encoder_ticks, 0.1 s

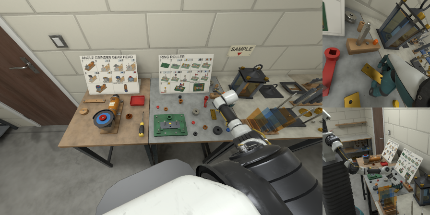R joints 8 43 63 10 -57 65, 386 -668 16, 1 0 -100, 34 -94 0, 27, tips 16 18 106, 16 76 107, 6 44 74, -10 40 66, -22 40 60. Torso joints 456. Base. Head -22 52. Camera 60 -35 701, 57 -23 -79, -38 -93 0
2137,2540,2765,2165,1396,2786,27,16,18,106,16,76,107,6,44,74,-10,40,66,-22,40,60,456,0,0,2048,1797,2640

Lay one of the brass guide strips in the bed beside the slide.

2181,2516,2714,2118,1373,2822,27,16,17,106,16,75,108,6,44,74,-10,40,65,-21,39,59,456,0,0,2048,1797,2640
